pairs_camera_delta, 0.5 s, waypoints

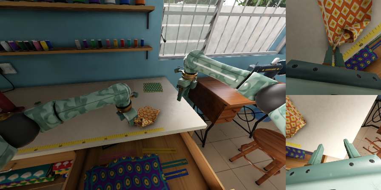R 234 9 562, 0 81 58, 76 -37 53, 60. L -66 147 512, 12 74 66, 69 42 -59, 8. Base. Head -10 35. Camera 586, 0 -82 -57

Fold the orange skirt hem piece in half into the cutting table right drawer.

R: position x=+0 y=+0 z=+0 | L: position x=-24 y=+4 z=-8 rotation rx=-0.6 ry=+2.1 rz=+2.2 grip=-1 | head pan=-0.1 tilt=+0.0
